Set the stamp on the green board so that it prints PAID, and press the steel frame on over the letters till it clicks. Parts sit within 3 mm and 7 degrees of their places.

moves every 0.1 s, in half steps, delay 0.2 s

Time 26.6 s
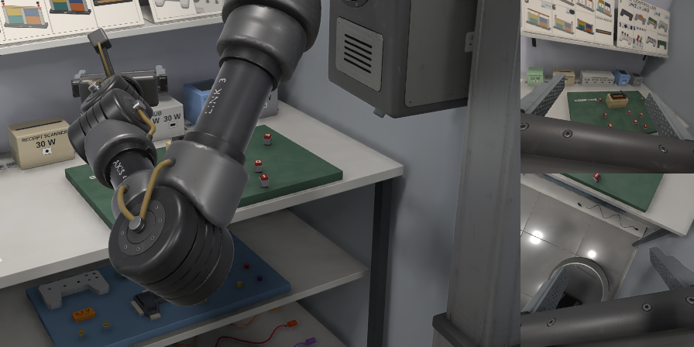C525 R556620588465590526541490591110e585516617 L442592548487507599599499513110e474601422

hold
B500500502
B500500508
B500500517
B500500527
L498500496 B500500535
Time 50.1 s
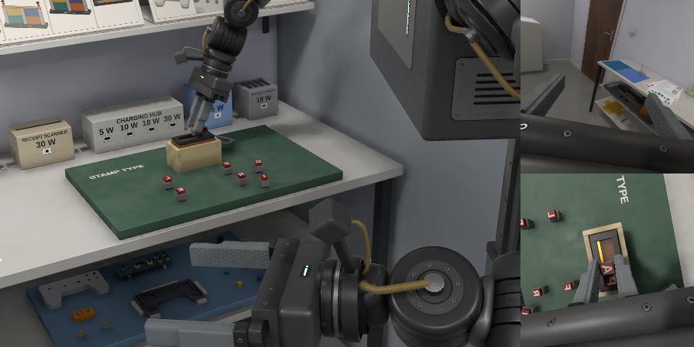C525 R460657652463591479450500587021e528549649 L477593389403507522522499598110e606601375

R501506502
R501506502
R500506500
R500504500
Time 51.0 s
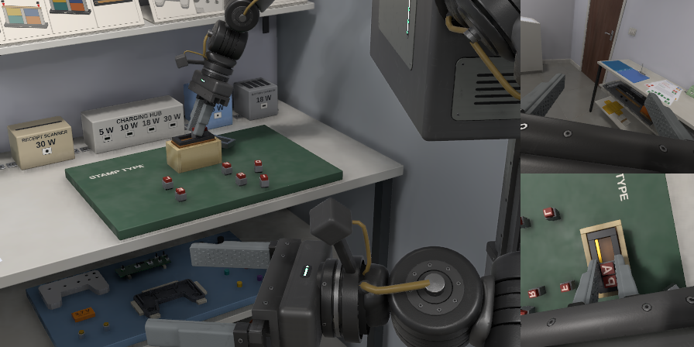C525 R460659653463591479450500587021e527550649 L477592389403507522522499598110e606601375

hold
R500492500
R502484499
R506466493499502503500
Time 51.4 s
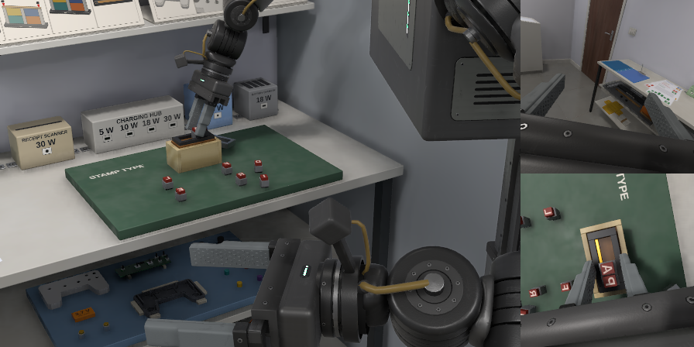C525 R460659653464591479450500587034e527550649 L477592389403507522522499598110e606601375

R515450485498506505500
R534444471497510508500
R552452457496514510500
R568476444494516511500
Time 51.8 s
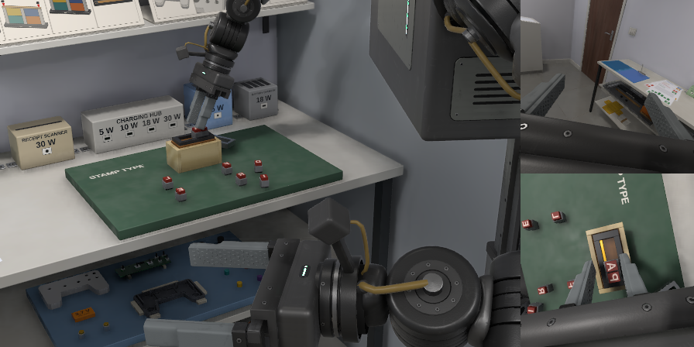C525 R462652651461590479453500588034e537545652 L477593389403507522522499598110e606601375

R578502436494516511500
R582528432495514513500
R580544433495516513500
R579552435495516513500e492506501
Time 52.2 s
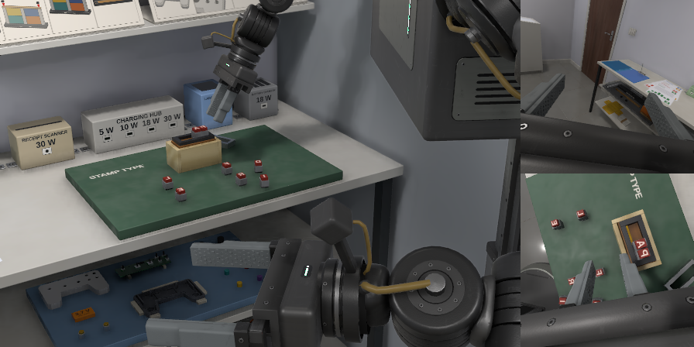C525 R474648641453586481461500592034e551543653 L477592389403507522522499598110e606601375

R576556437495516513500e467522498
R568554444495514513500e452542494
R558550452496514512500e458556493 Le499504498
R540534466497510508500e473550492
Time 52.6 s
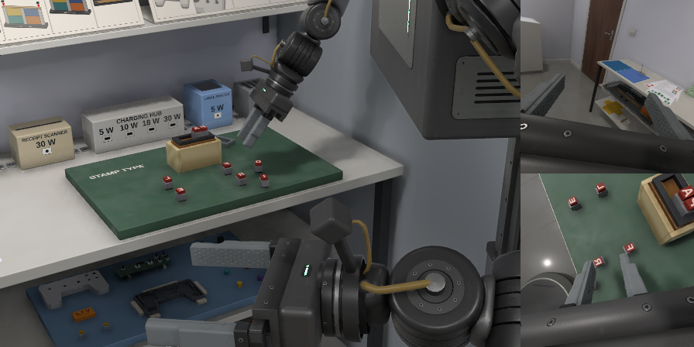C525 R492659626443581484473500596034e549547653 L477593389403507522522499598110e606601375

R531528476498508505500e486542493
R519516488e496526495
hold
hold
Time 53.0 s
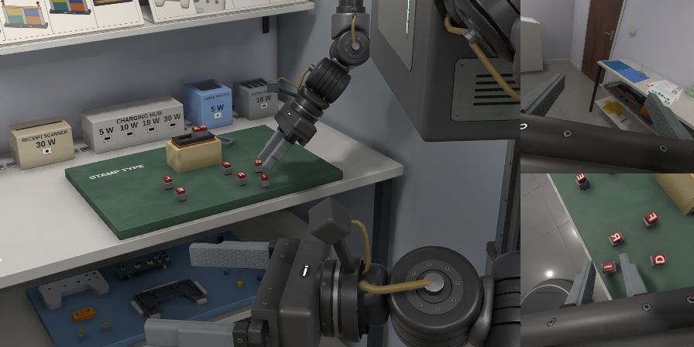C525 R500666620438577487480500598034e546554652 L477592389403507522522499598110e606601375

hold
R497504499
R495510498501500502500
R490520497
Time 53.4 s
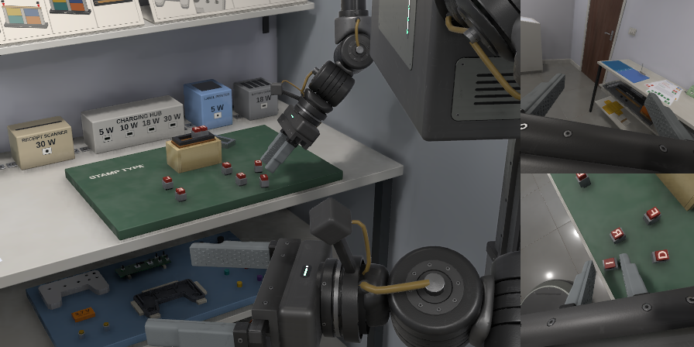C525 R500666619438577487480500598034e546555652 L477593389403507522522499598110e606601375

R489526500
R487528499
R491524499
R495518498
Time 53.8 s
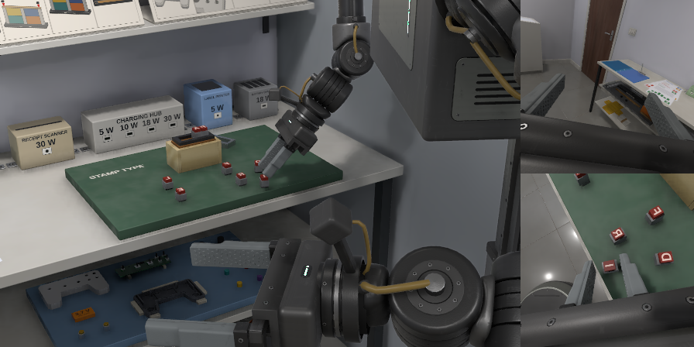C525 R498670619437577487480500598034e543559650 L477592389403507522522499598110e606601375

R497510499
R497504499
hold
hold
